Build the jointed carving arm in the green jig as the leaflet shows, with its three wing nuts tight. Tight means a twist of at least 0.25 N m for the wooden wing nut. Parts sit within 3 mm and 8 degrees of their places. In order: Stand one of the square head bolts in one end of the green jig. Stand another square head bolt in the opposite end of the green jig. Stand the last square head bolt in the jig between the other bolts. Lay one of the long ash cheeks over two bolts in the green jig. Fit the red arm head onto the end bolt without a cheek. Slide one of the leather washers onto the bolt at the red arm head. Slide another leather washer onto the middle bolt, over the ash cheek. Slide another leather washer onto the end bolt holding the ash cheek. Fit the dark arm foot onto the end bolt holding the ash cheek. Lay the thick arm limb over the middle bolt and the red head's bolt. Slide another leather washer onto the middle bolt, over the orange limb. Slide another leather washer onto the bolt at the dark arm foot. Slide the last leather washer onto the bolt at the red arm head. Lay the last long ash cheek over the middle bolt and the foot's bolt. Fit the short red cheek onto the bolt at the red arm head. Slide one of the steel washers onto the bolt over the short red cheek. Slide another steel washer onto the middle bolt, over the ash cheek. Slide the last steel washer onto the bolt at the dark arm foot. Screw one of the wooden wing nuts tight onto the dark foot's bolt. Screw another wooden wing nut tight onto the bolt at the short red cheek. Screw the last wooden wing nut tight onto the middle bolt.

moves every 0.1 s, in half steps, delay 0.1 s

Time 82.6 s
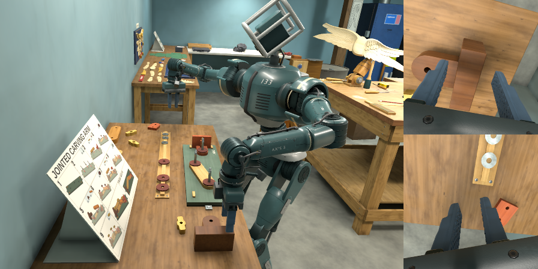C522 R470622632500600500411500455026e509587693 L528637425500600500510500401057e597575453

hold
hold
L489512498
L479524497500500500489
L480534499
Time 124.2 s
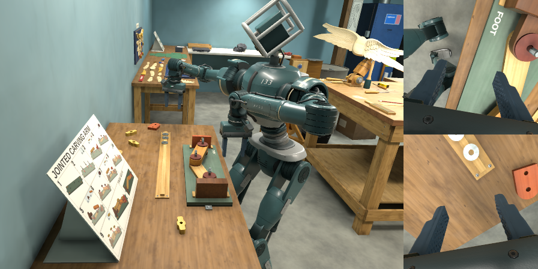C522 R470622632500600500405500531061e509587693 L541626506500600500402500482060e595567454

L551492407500496500500e619506489
L558492412500496500500e621510500
L567494418499496498500e618514509
L573494426499496498500e614518519
L579492432499496498500e614518529
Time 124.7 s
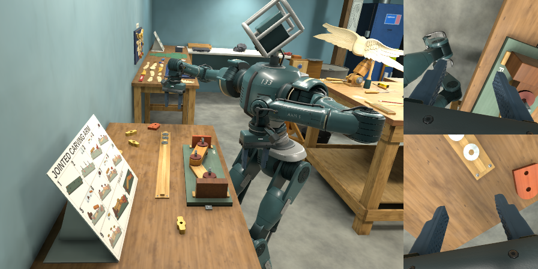C522 R470622632500600500405500531061e509587693 L558624483500600500402500479060e628570455

L584492435500496500500
L585494437
L585494437499496498500
L582494439
L574494445500498500500
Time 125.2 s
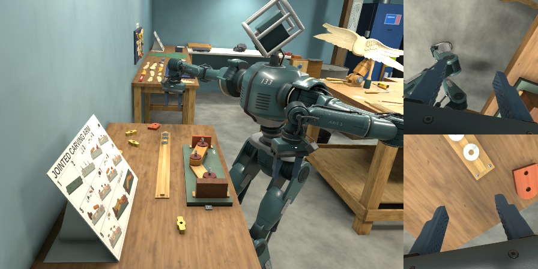C522 R470622632500600500405500531061e509587693 L581622466500600500403500476060e656577468

L557496459500498500500
L537498472
L517500486
L505500497
hold
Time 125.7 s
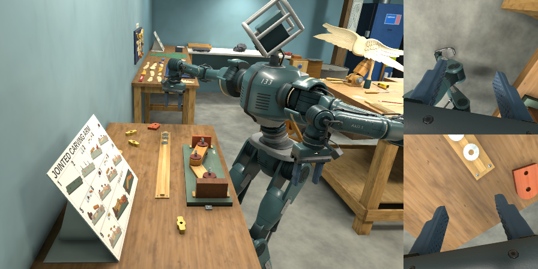C522 R470622632500600500405500531061e509587693 L590622459500600500403500475060e663579475

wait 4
L497500499
hold
hold
hold
B501502503
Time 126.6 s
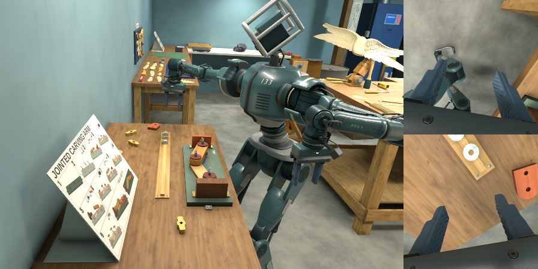C522 R470622632500600500405500531061e509587693 L590622459500600500403500475060e662579474

B504508513
B507517527
B509525538
B511529544
B511528544
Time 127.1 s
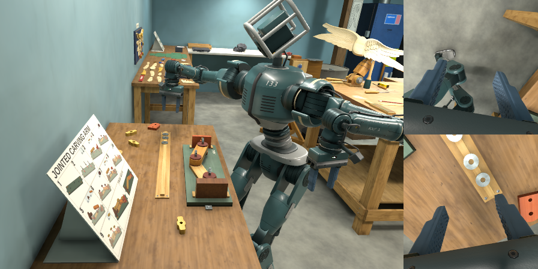C522 R469622609500600500402500521061e501587674 L606622450500600500406500465060e676579473

L500500500 B510524538
B507518528
B504510515
hold
hold
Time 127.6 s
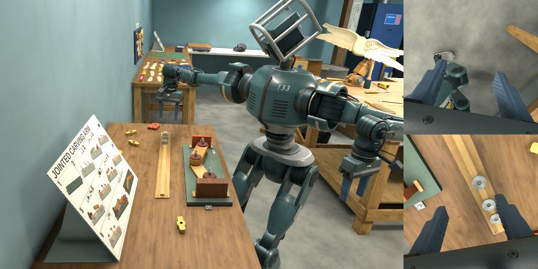C522 R469622590500600500401500512061e495587657 L620622444500600500410500457060e688579473

hold
hold
hold
hold
R496502498500500500512
R483508482
